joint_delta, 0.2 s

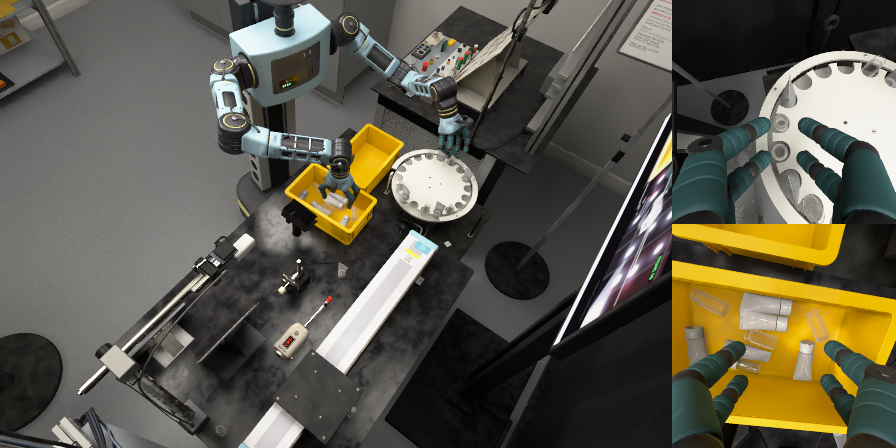R joints 100 30 -103 84 101 -81 25, 529 -114 906, 0 5 -100, 89 46 2, 72, tips 19 -43 132, 19 45 132, -19 45 131, -19 -45 131. L joints 50 31 -21 90 32 -94 110, 645 296 973, 58 3 -82, 4 -100 -1, 24, tips 19 20 131, 19 -20 131, -19 -20 131, -19 21 131. Torso joints 634. Base. Camera 1170 -691 2110, -40 35 -85, 60 80 5

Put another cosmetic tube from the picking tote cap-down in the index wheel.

R495505521472485523266482t500511500i500490500m500489500r500511500 L481524520592574483466501t500500500i500500500m500499500r500500500 B500500500
